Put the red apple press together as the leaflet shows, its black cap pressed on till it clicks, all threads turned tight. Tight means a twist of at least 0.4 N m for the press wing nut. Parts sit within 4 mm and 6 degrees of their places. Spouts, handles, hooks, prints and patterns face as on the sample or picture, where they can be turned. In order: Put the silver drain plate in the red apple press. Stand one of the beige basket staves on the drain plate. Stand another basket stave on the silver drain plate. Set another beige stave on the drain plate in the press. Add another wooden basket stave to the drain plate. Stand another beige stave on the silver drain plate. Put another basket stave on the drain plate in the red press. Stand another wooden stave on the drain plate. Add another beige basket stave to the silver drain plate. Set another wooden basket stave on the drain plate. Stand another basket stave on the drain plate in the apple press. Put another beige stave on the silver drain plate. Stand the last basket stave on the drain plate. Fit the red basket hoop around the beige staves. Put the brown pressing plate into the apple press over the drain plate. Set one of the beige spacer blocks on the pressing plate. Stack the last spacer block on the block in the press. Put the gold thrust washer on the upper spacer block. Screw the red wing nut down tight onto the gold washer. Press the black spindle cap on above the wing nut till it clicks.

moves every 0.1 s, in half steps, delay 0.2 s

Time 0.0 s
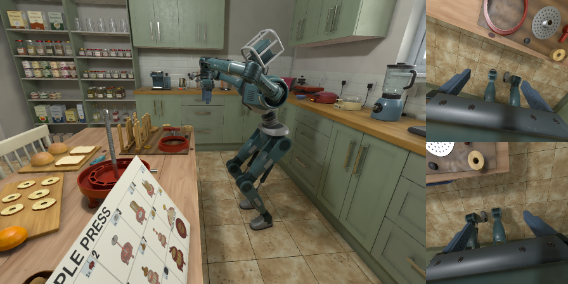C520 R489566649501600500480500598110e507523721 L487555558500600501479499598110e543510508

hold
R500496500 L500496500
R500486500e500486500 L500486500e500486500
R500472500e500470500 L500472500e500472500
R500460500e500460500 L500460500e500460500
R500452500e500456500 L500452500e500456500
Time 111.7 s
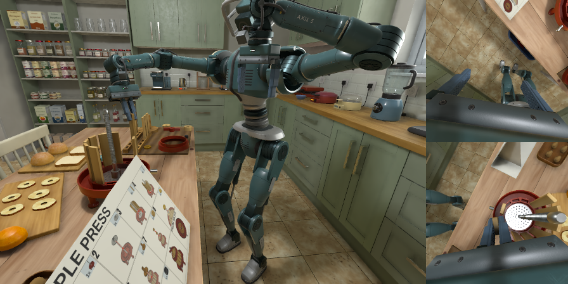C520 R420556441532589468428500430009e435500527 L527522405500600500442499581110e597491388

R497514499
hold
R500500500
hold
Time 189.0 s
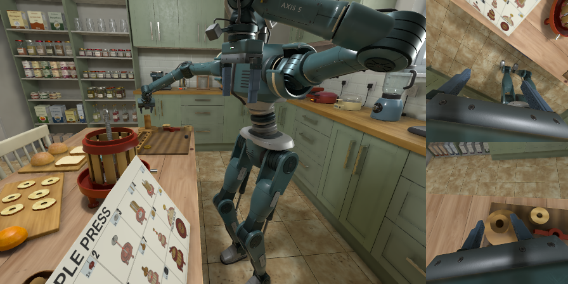C520 R378583617476577559593500538048e461509586 L512522383500600500456499590110e578491355

R527478380495498499500
R528480373496498498500
R529480372495496496500
R530480373494496497500
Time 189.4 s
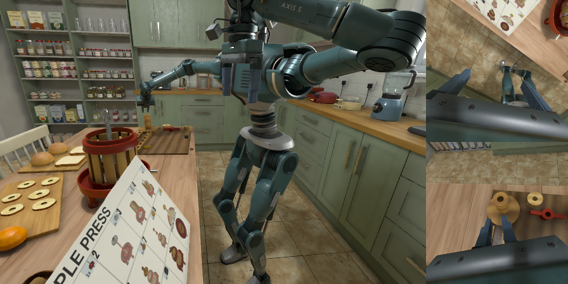C520 R384578595475579557592500539016e462506588 L512522383500600501456499590110e578491355

R529480372494498497500
R529480372495498496500
R530480369495496496500
R529480372494496497500e465482451
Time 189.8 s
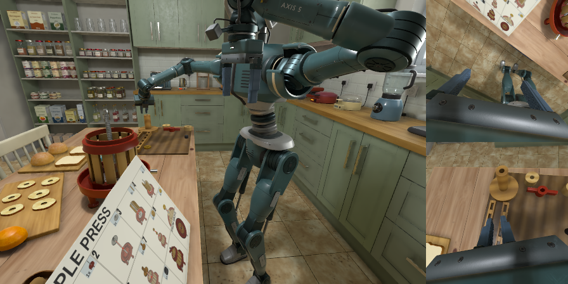C520 R390573568476581553591500542016e457504583 L512522383500600500456499590110e578491355

R529480374
R529480374496498498500
R530482373495496496500
R529480374494496497500
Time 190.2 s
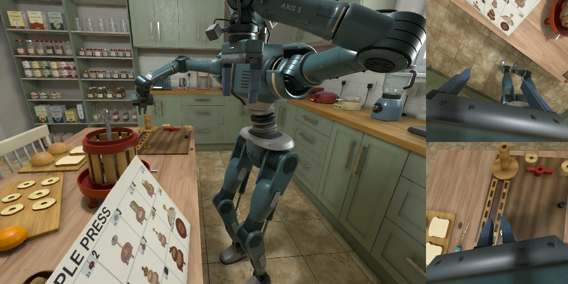C520 R396569540476583550590500544016e449501570 L512522383500600500456499590110e578491355

R529480374494496497500
R528480373
R529478374496498498500
R528478373494496497500
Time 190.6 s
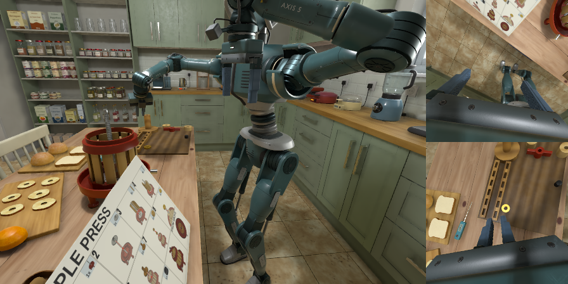C520 R403564512476586546588500547016e442500553 L512522383500600500456499590110e578491355

R528480373494496497500e490490399
R527480375495496499500
R528478373495496499500
R528480373495496499500
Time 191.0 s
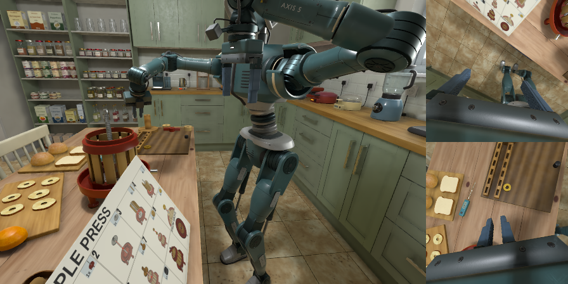C520 R409560485477588542587499549016e440498531 L512522383500600500456499590110e578491355

R526482374495496499500
R527486375495496499500
R523494389
R521504409497498499500
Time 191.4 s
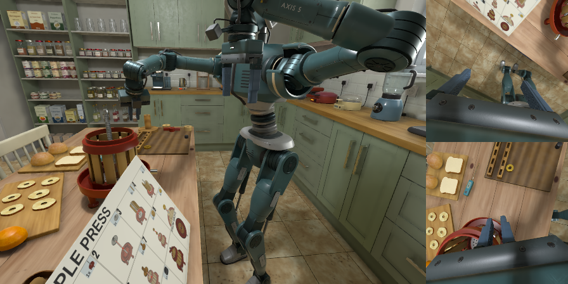C520 R415556458477590538586500551016e445499507 L512522383500600500456499590110e578491355

R512514445497498499500
R504516475497498499500
R499510494
hold
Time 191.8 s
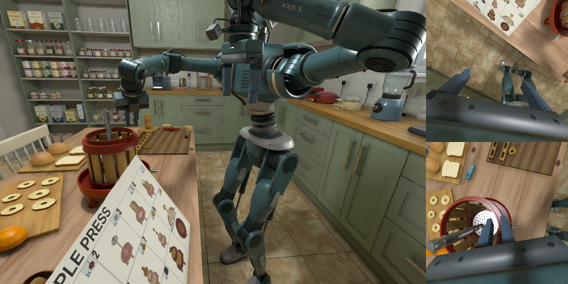C520 R419557441478591536585500552016e451501493 L512522383500600500456499590110e578491355

hold
hold
hold
R503520501
R505536501
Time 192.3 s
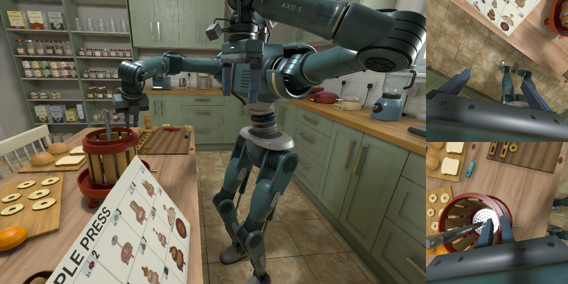C520 R419558441478591536585500553016e451502493 L512522383500600501456499590110e578491355

R504532502
R500516500
R500508500
hold
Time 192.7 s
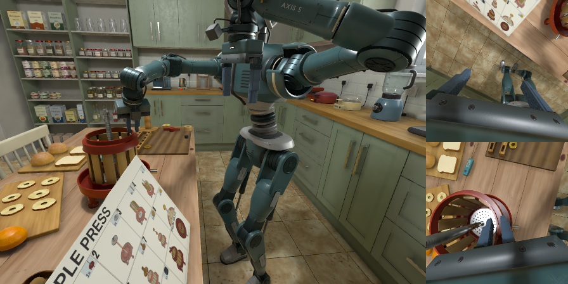C520 R420564441478591536585500552016e451504493 L512522383500600501456499590110e578491355

hold
R500500500500500500483
hold
hold
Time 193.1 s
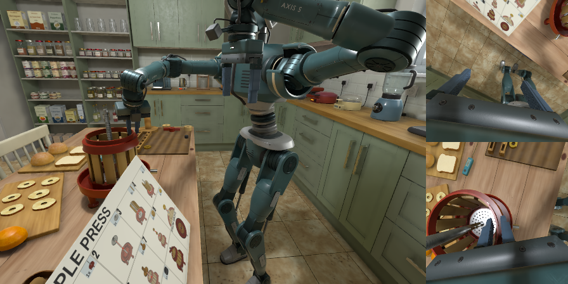C520 R420564441478591536585500552015e451505493 L512522383500600501456499590110e578491355

hold
hold
hold
hold
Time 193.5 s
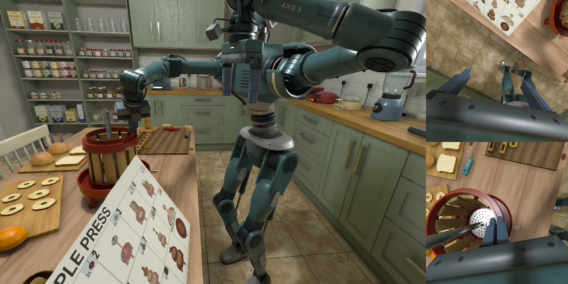C520 R420564441478591536585500552003e451505493 L512522383500600501456499590110e578491355

hold
R500492500
R499488498
R499486494
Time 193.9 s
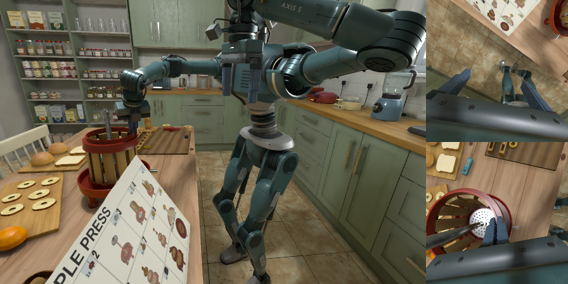C520 R420563441478591536585499553003e451505493 L512522383500600501456499590110e578491355

R498490492
R499492494
hold
hold
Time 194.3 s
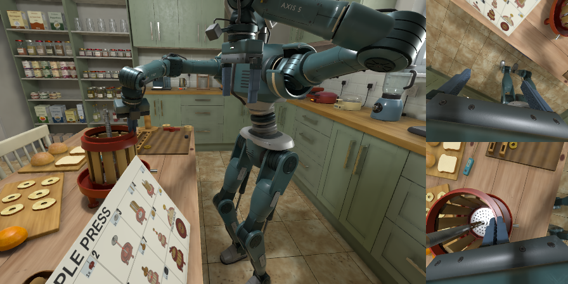C520 R420562440478591536585499553003e451504492 L512522383500600501456499590110e578491355

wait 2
R499502498
R500506496500500500500
R500508496502500499500
R501508497
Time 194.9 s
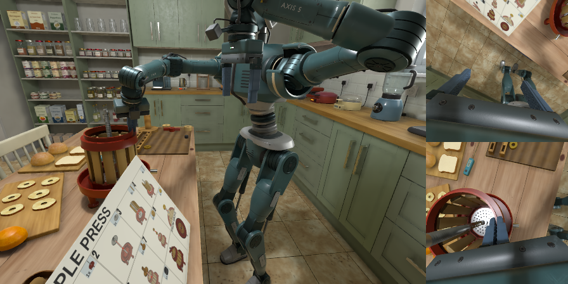C520 R420562440478591536585499552003e452504491 L512522383500600501456499590110e578491355

R502506499
R500506500
R500506500
hold
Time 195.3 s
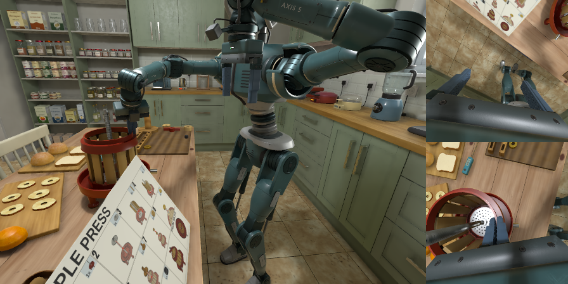C520 R420564439479590537585498552003e452505490 L512522383500600501456499590110e578491355

hold
hold
R500500500
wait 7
R500500500500500500514
hold
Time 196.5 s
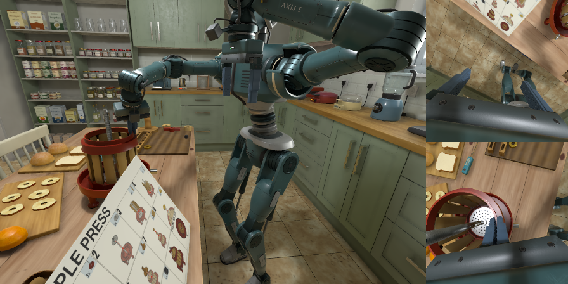C520 R420564439479590537585498552003e452505491 L512522383500600501456499590110e578491355

hold
hold
R500496500
R500478500
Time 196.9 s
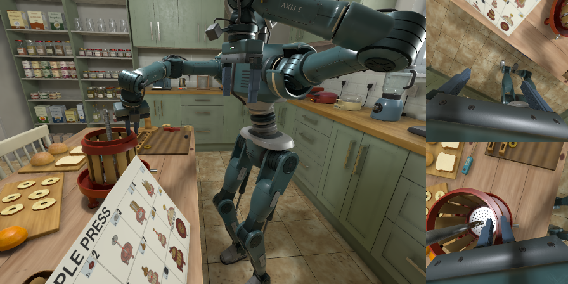C520 R420564439479590537585498552017e452505491 L512522383500600501456499590110e578491355

R497454502
R490432515496496498500
R482416529494492497500
R473410546493488495500
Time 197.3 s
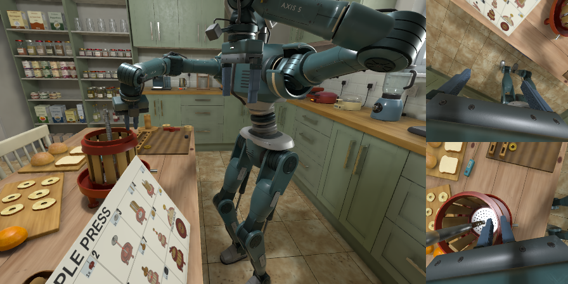C520 R419555440479591536584498554017e451500493 L512522383500600501456499590110e578491355

R472410551493486495500
R474422547493488495500
R479440535494490497500e494454550
R485462522496494498500
